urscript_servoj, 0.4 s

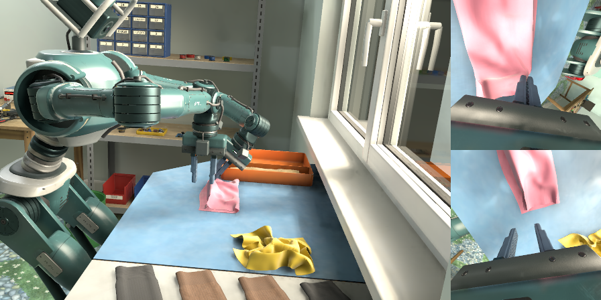R joints 100 38 -100 113 95 -83 -13, 407 -123 841, 0 0 -100, 100 -5 0, 36. L joints 82 17 -94 70 113 -103 -40, 421 75 782, -58 0 -81, -81 7 58, 2. Torso joints 268. Base. Camera 520 -1227 1242, -5 96 -28, 100 7 6
servoj([1.7409, 0.6647, -1.7522, 1.9700, 1.6612, -1.4447, -0.2302]) # right
rq_move(171) # right
servoj([1.4231, 0.2996, -1.6341, 1.2192, 1.9732, -1.7958, -0.6933]) # left
rq_move(250) # left
set_torso([0.268])
set_base([0.000, 0.000, 0.0000])

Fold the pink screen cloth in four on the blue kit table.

servoj([1.4212, 0.3033, -1.6344, 1.2212, 1.9724, -1.7960, -0.6954]) # left
rq_move(252) # left
set_base([0.000, 0.000, 0.0001])
